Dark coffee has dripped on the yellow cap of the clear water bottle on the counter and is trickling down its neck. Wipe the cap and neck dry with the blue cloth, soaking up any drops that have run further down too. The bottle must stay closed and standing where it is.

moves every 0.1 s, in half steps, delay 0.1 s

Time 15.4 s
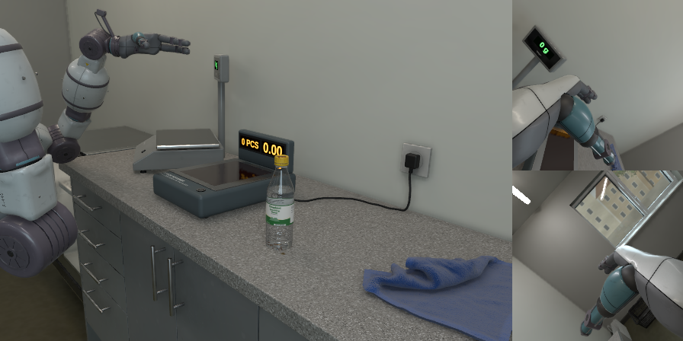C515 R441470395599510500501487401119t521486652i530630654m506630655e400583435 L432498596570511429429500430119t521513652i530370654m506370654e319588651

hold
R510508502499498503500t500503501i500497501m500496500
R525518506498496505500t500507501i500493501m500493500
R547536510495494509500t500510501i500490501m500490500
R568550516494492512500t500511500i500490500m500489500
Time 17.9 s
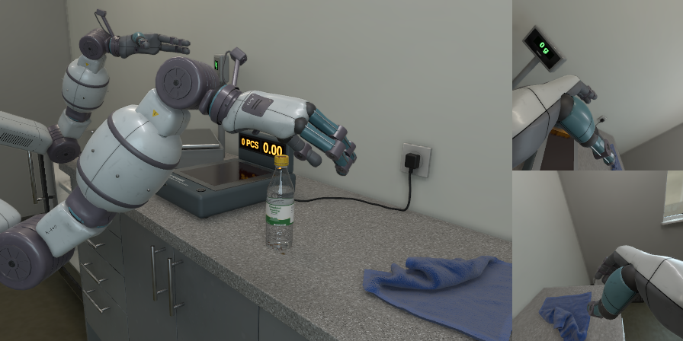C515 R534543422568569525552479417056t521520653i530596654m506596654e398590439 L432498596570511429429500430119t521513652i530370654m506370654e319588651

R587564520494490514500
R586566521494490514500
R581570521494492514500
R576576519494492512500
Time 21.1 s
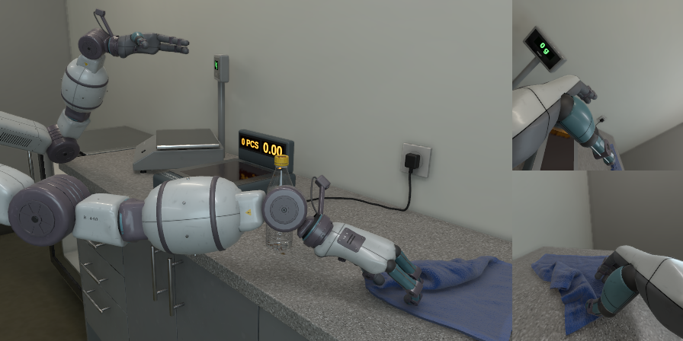C515 R566604433554579527563483424053t525522654i530596654m506596654e405575446 L431498596570511429429500430119t521513652i530370654m506370654e319588651

R504508503493500499500t496504499
R503508501492502497500t496504500i500495500m500496500
R502508499494502496500t496503500i500495500m500496500
R500508500496500495500t497503500i500495500m500496500
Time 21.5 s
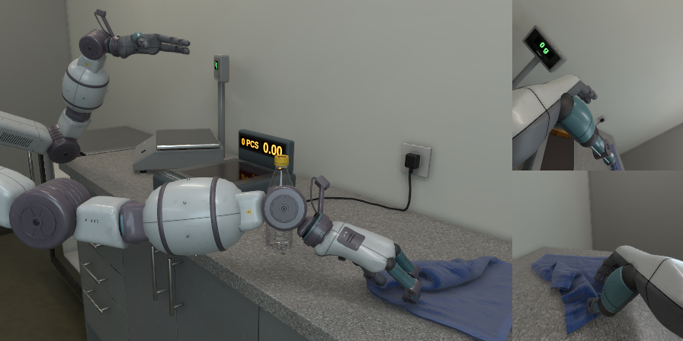C515 R566603434556580524562480424043t525527653i530589654m506591654e404576446 L432498596570511429429500430119t521513652i530370654m506370654e319588651

R500508500496500495500t497503500i500495500m500496500
R502510499493500495500t497503500i500495500m500496500
R502510499493500495500t497503500i500495500m500496500
R500510500493500495500t497503500i500495500m500496500
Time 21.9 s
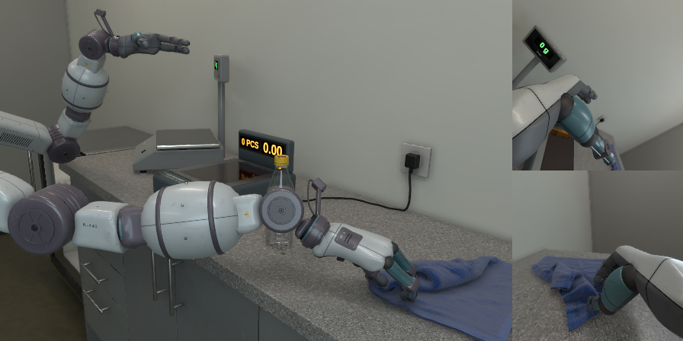C515 R566603434558578522562475425033t525531653i530583655m506586654e403580446 L432498596570511429429500430119t521513652i530370654m506370654e319588651

R500510500495500494500t497503500i500495500m500496500
R500510500494500492500t496503500i500495500m500496500
R500510500491500491500t496503500i500495500m500496500
R500510500492500493500t497503500i500495500m500496500
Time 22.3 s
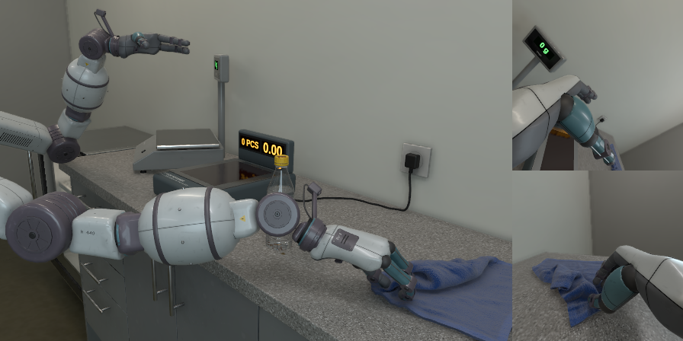C515 R566604434562576519560469427022t525536653i530577655m506581654e401584446 L432498596570511429429500430119t521513652i530370654m506370654e319588651

R500508500495500494500t497502500i500495500m500496500
Rt497502500i500495500m500496500
Rt497502500i500495500m500496500
Rt497502501i500495500m500496501
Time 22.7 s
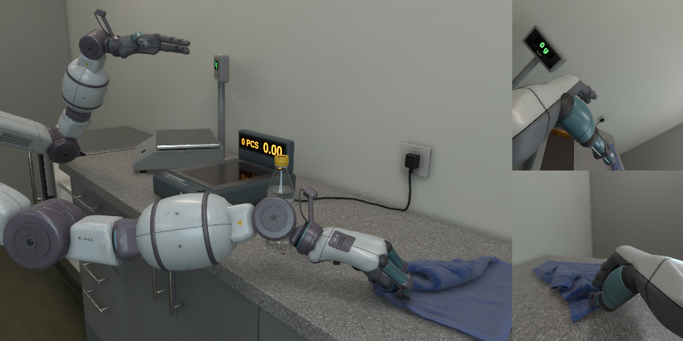C515 R566604434565574518559466427013t524540653i530571655m506576654e400586446 L432498596570511429429500430119t521513652i530370654m506370654e319588651

Rt497502501i500494500m500496501
Rt497503501i500494500m500495500
Rt498504500i500494500m500494500
Rt498506500i500493499m500494499
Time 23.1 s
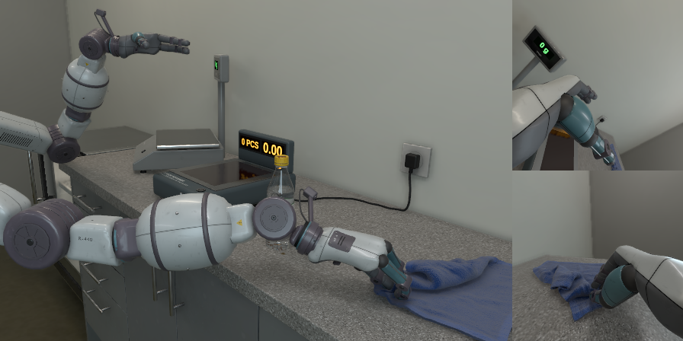C515 R566604434565574517559465427005t524543654i530566656m506572655e400586446 L432498596570511429429500430119t521513652i530370654m506370654e319588651

Rt498507499m500494499
Rt498503499i500495499m500493499
R502510499
Rt498506498i500495498m500499499
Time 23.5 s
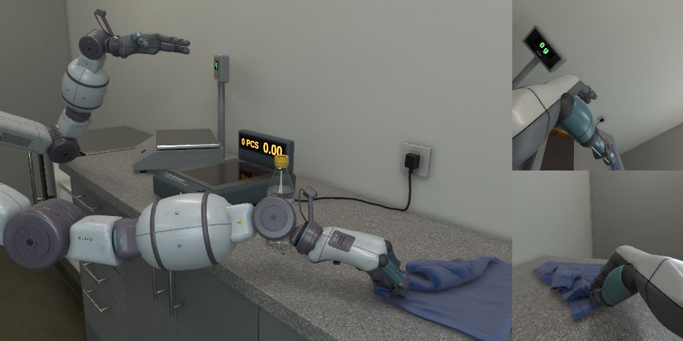C515 R566603434565574517559465427003t523543654i530565656m506567656e401586446 L431498596570511429429500430119t521513652i530370654m506370654e319588651

Rt499518495i499487496m500496497
R500510500t501529490i498480492m500492495
R500502500t503537484i498474488m500489494
R500496500i500473488
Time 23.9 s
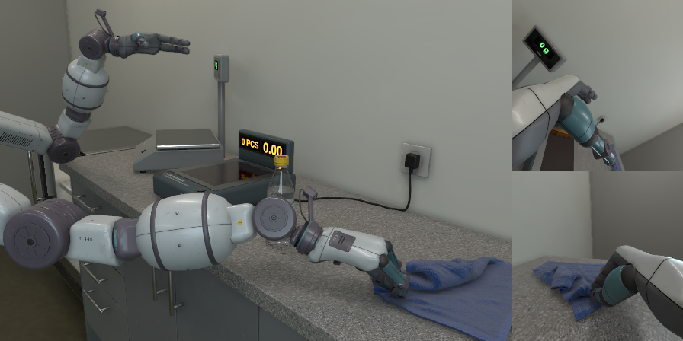C515 R566603434565574517559465427000t520545654i525565655m506565654e401586446 L432498596570511429429500430119t521513652i530370654m506370654e319588651

R502490499
R502482499t504535485
R499478498
R497474499501500502500
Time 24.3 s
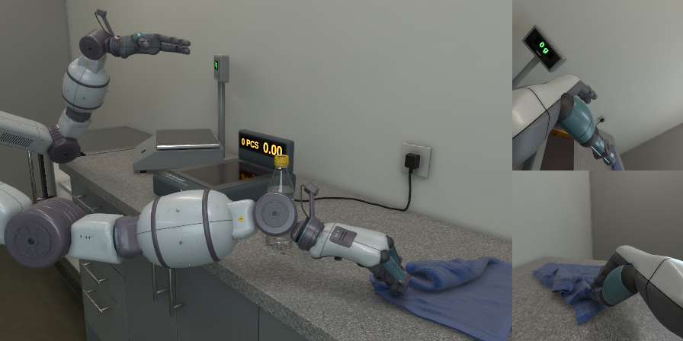C515 R566600434565574517559465427000t522547654i530564655m505563653e401585446 L432498596570511429429500430119t521513652i530370654m506370654e319588651

R497458499502500504500e505484493
R497434499505500506500e510472493
R496410500506500508500e516460497
R492396502507500510500e520448499
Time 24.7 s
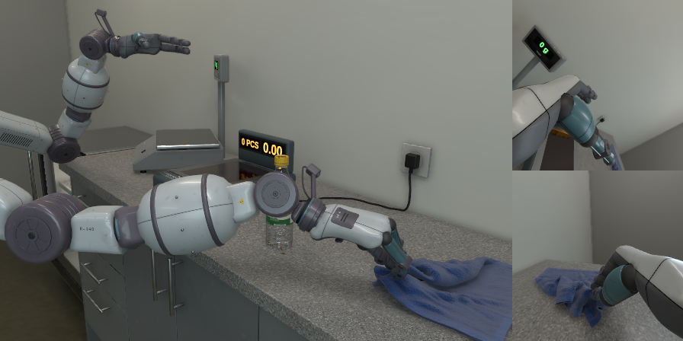C515 R566588433562576519560470426000t522547654i530564655m505563653e403581445 L432498596570511429429500430119t521513652i530370654m506370654e319588651

R487388506507496510500
R482392509503492512500
R471410518494484510500
R463424529485476505500
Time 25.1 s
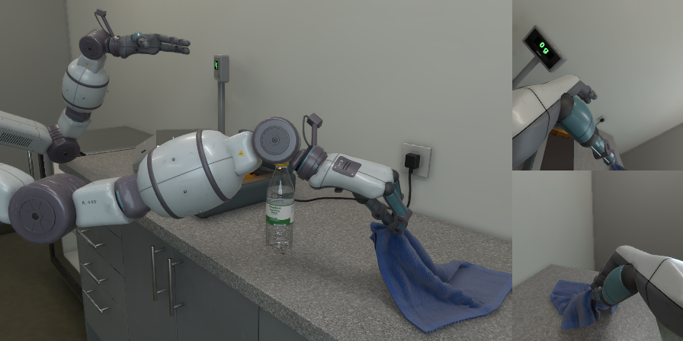C515 R562566435555580523566475430000t522547654i530564655m505563652e406572445 L432498596570511429429500430119t521513652i530370654m506370654e318588651

R457450534479470503500
R457466536479468501500
R457480534478468500500
R457488534478468500500
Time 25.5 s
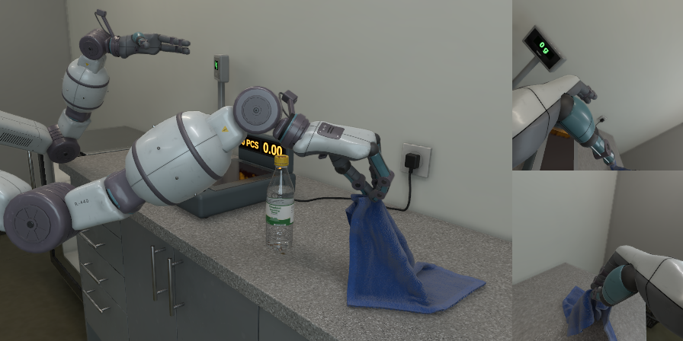C515 R552558443550584521579466450000t522547654i530564655m505563652e403578441 L432498596570511429429500430119t521513652i530370654m506370654e318588651

R459492535478468500500
R460494537479468499500
R459496535479470499500
R458494533477470498500m501494497
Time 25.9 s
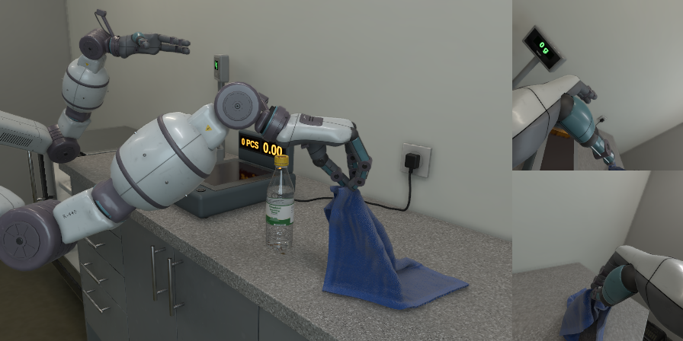C515 R543556450547587518587458474000t522547654i530564655m505562652e400585437 L432498596570511429429500430119t521513652i530370654m506370654e318588651

R458494533477468498500
R457494536478468500500
R459496535478468500500
R459494535479470499500
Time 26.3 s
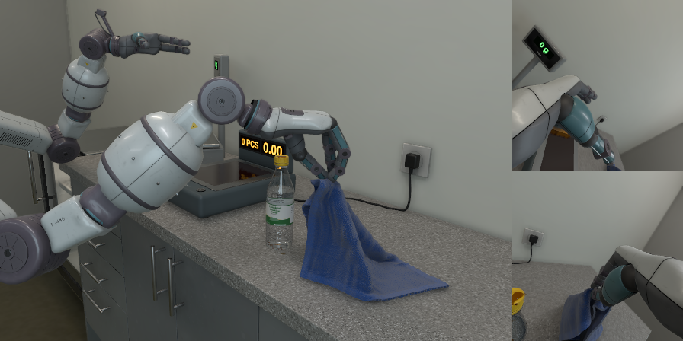C515 R534555456545588512589454501000t523547654i530564656m506561652e397588432 L432498596570511429429500430119t521513652i530370654m506370654e318588651

R466496530482474500500
R473496522487478500500
R486500511491486500500
R494502505
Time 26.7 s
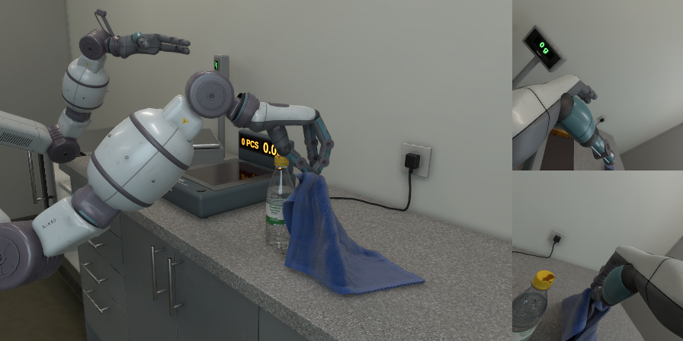C515 R528554461545589509587454519000t523547654i530565656m506561652e396589428 L432498596570511429429500430119t521513652i530370654m506370654e318588651

hold
hold
hold
hold
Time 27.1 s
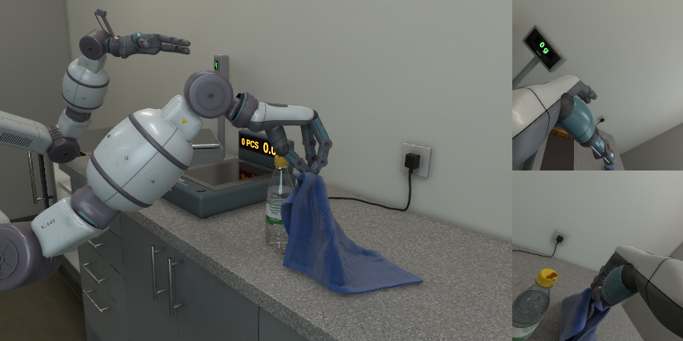C515 R528554461544589510587455519000t523547654i530565656m506561652e396589428 L432498596570511429429500430119t521513652i530370654m506370654e318588651

hold
hold
hold
hold
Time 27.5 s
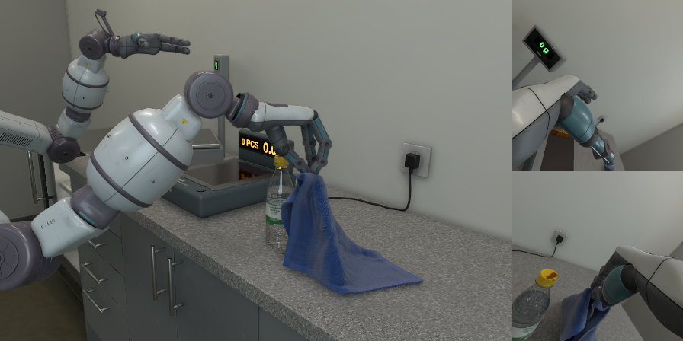C515 R528554461544589510587455519000t523547654i530565656m506561652e396589428 L432498596570511429429500430119t521513652i530370654m506370654e318588651

hold
hold
hold
R489482501499502503500
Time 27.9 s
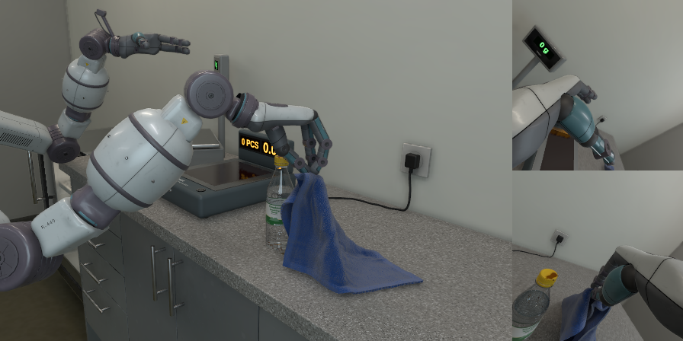C515 R528554461544589510587455519000t523547654i530565656m506561652e396589428 L432498596570511429429500430119t521513652i530370654m506370654e318588651

R476462505500504504500
R459436511499506507500
R447422514499508512500
R445414515497508512500
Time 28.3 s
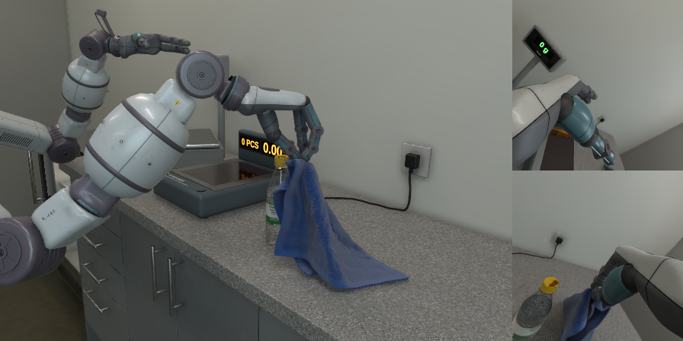C515 R521543463540591507590459516000t523547654i530564656m506561652e398584429 L432498596570511429429500430119t521513652i530370654m506370654e319588651

R451422522497508512500
R467446534498506510500
R485468543499504507500
R500490547
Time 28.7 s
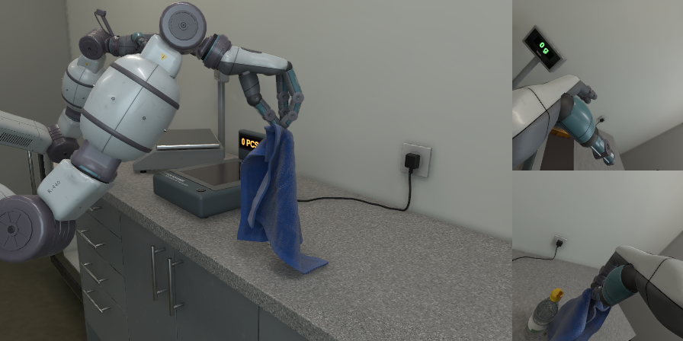C515 R513531469535594505593465512000t523547654i530564655m506561652e402576433 L432498596570511429429500430119t521513652i530370654m506370654e318588651

R507500541
R507506532
R506504526
R505504524
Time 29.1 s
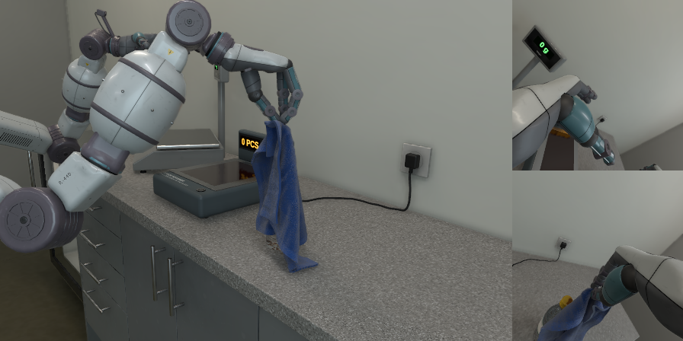C515 R514532476534594504593466512000t523547654i530564655m506561652e404575438 L432498596570511429429500430119t521513652i530370654m506370654e318588651

R505504524 L500500500
R505504524
R505504524
R505506524
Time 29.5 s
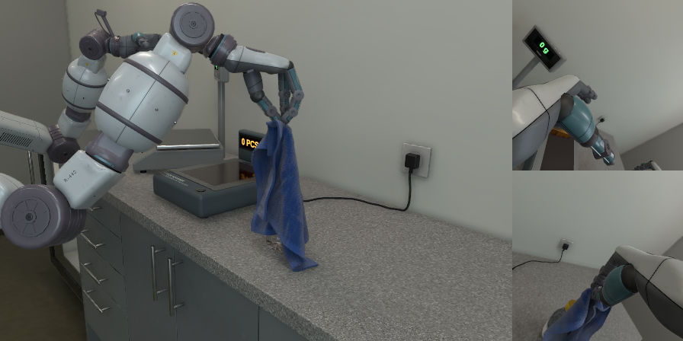C515 R515532481534594504593466512000t523547654i530564655m506561652e404575441 L432498596570511429429500430119t521513652i530370654m506370654e318588651

R505506524
R505504520
R503504516
R502504513
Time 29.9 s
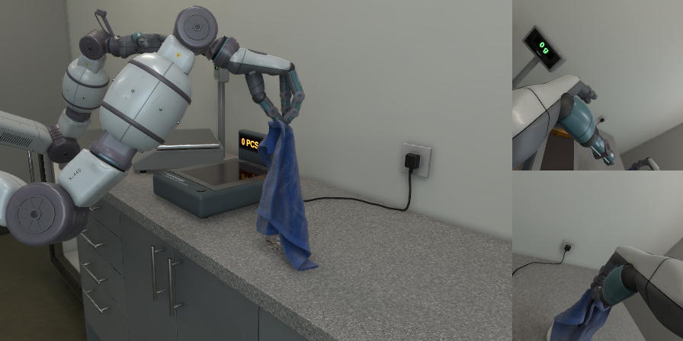C515 R516533485534594504593466512000t523547654i530564655m506561652e404575443 L432498596570511429429500430119t521513652i530370654m506370654e319588651

R502504513
R502504513
R502504514
R503506512
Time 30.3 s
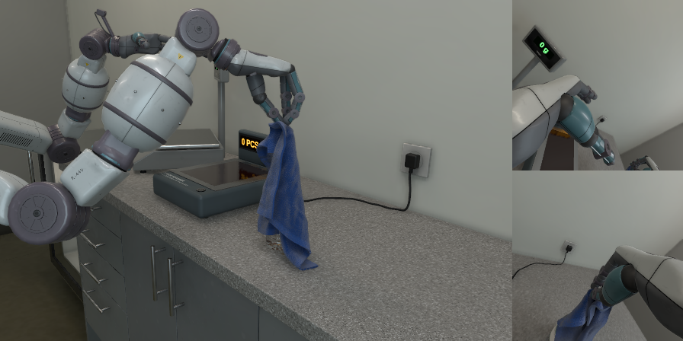C515 R516534488534594504593466512000t523547654i530564655m506561652e404575445 L432498596570511429429500430119t521513652i530370654m506370654e318588651

R503506512
R503506512
R502506513
R502508513
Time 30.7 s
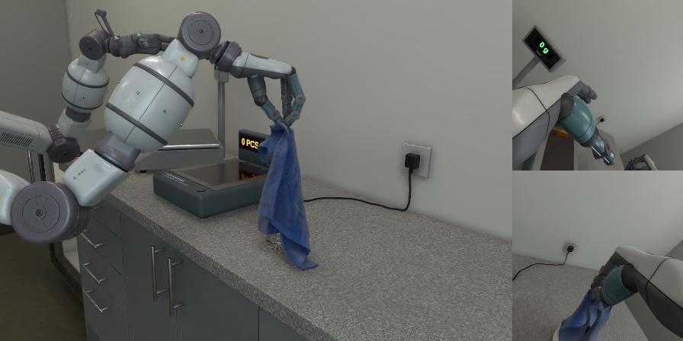C515 R517536490534594504593466512000t523547654i530564655m506561652e404576446 L432498596570511429429500430119t521513652i530370654m506370654e318588651

R503508510
R503508510
R503510510
R501512511
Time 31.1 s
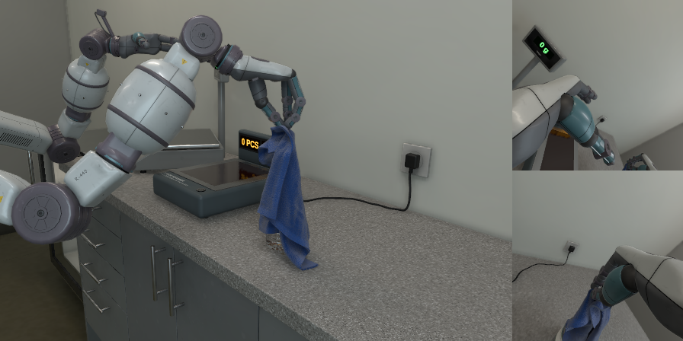C515 R517538493534594504593466512000t523547654i530564656m506561652e404577447 L432498596570511429429500430119t521513652i530370654m506370654e318588651

R503510510
R503510510
R502510508
R502512508
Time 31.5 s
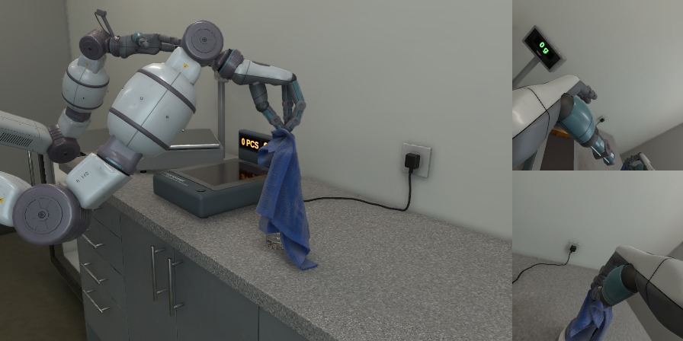C515 R518540495534594504593466512000t523547654i530564656m506561652e404578448 L432498596570511429429500430119t521513652i530370654m506370654e318588651

R502510508
R502512508
R501512506
R503514505
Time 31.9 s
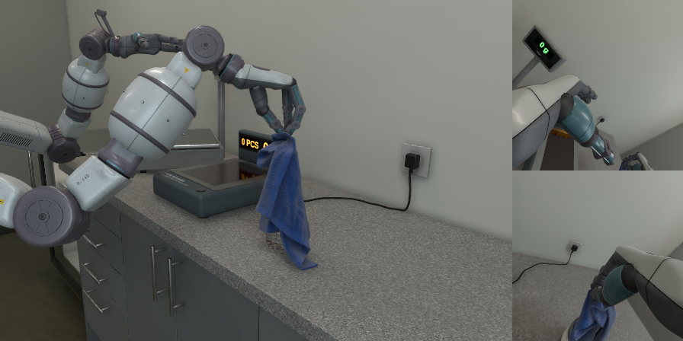C515 R518542496534594504593466512000t523547654i530564656m506561652e403579449 L432498596570511429429500430119t521513652i530370654m506370654e318588651

R503516505
R503518507
R503520507
R503520505
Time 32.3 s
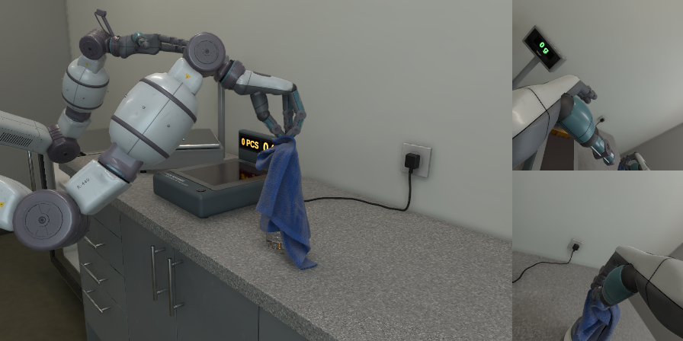C515 R519546497534594504593466512000t523547654i530564656m506561652e403581449 L432498596570511429429500430119t521513652i530370654m506370654e318588651

R504520503
R502520504
R500520504
R495512504
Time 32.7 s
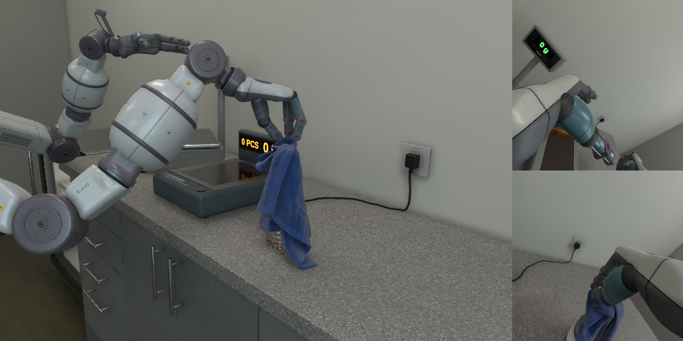C515 R519549498534594504593466512000t522547654i530564656m506561652e402584449 L432498596570511429429500430119t521513652i530370654m506370654e318588651

R492502502
R494486496
R498474492
R502464486
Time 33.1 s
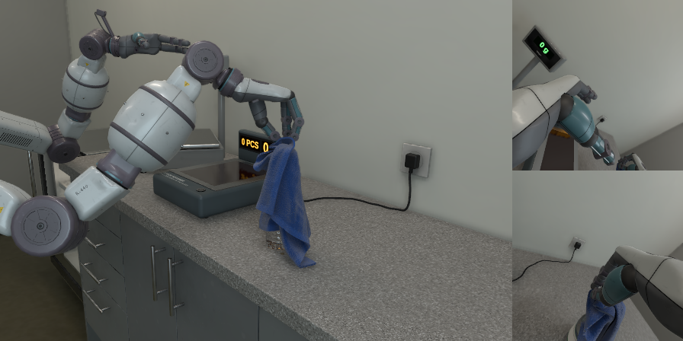C515 R518547498534594504593466512000t523547654i530564656m506561652e402583449 L432498596570511429429500430119t521513652i530370654m506370654e318588651

R499462480
R496458473
R492460466
R490468456
